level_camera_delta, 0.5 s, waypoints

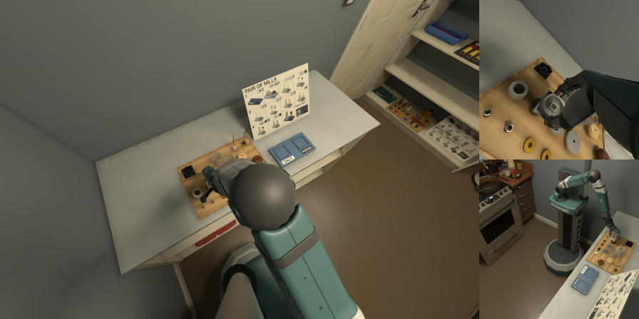R -130 786 304, 0 100 0, -54 0 84, 49, tips 15 14 124, 24 78 126, 6 78 125. Base. Head 62 62. Camera 885, 0 88 47, 100 0 0

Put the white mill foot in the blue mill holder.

R500500500500500500485t501517498i499490499m500492498 B618500501
